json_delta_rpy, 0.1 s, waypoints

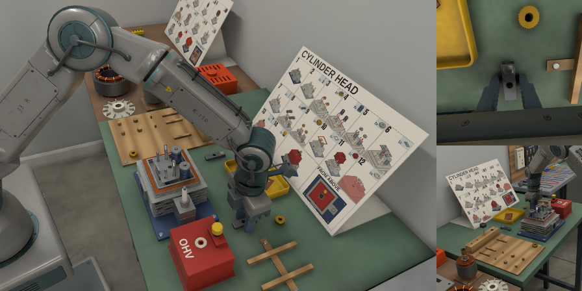R 537 -280 814, 1 -1 -100, -18 -98 1, 29. Base. Camera 188 -606 1454, 46 59 -66, 81 -58 5

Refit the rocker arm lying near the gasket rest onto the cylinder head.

{"arm": {"position": {"x": 0.1, "y": 0.0, "z": -0.1}, "rotation": {"roll": 0.2, "pitch": 0.3, "yaw": 0.2}, "grip": 0.07}, "base": {"forward": -0.1, "left": 0.0, "turn_left": 0.0}}
